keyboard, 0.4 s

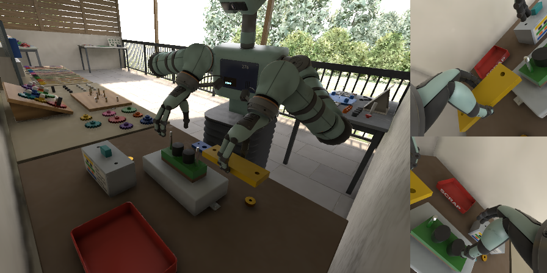R -69 222 489, 0 100 0, -70 0 -71, 68, tips 13 -1 104, 20 79 105, 6 79 105. L 82 239 366, -1 100 0, 71 0 70, 49, tips 13 -9 104, 20 -70 105, 6 -70 105. Base. Camera 1185, 3 44 90, 100 -7 0

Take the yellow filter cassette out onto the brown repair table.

R> d23 f28 s1 x1 L> d40 f43 s41 x15
